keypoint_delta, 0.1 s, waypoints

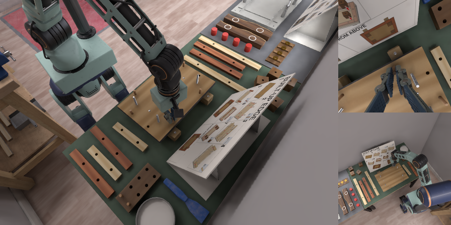R -22 606 318, 1 100 0, -82 0 -57, 9. Base. Camera 706, -4 87 49, 100 5 0

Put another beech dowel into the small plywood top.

R500503500493500494507500504
